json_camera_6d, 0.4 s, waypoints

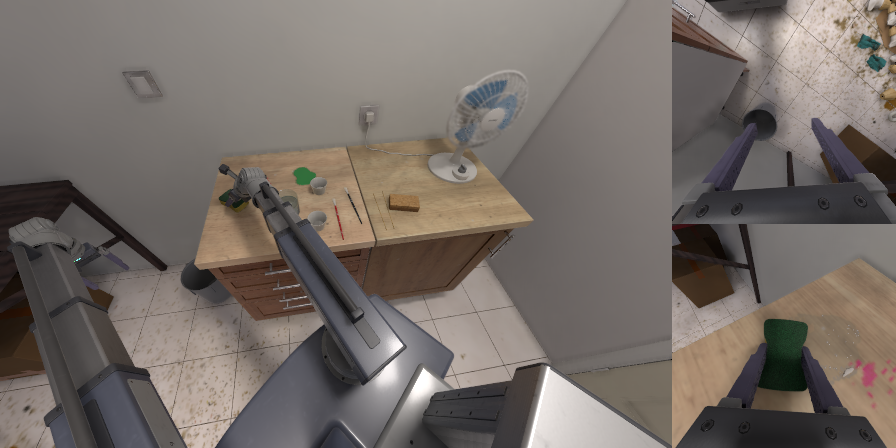R -393 -94 884, -58 19 79, 51 -67 54, 47. L -742 171 752, 0 63 78, -65 59 -48, 80. Camera 1524, 0 -63 -78
{"right": {"position": [-0.393, -0.094, 0.884], "rotation": [-0.628, -0.721, -0.292, 0.514, -0.667, 0.540], "gripper": 0.047}, "left": {"position": [-0.742, 0.171, 0.752], "rotation": [0.758, 0.508, -0.409, -0.652, 0.591, -0.475], "gripper": 0.080}}

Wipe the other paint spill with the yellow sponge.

{"right": {"position": [-0.364, -0.124, 0.909], "rotation": [-0.630, -0.720, -0.292, 0.512, -0.667, 0.541], "gripper": 0.047}, "left": {"position": [-0.742, 0.170, 0.752], "rotation": [0.758, 0.508, -0.409, -0.652, 0.590, -0.476], "gripper": 0.080}}
